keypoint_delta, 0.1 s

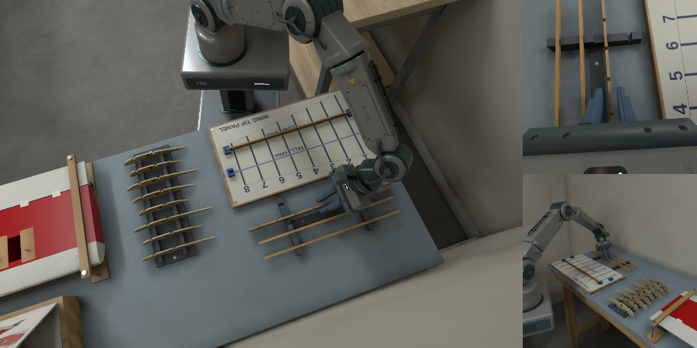R 154 821 242, -55 82 -18, -32 0 95, 20. Base. Camera 853, -1 93 37, 100 1 0

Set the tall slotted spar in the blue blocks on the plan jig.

R500504500500500500500500500 B500500500
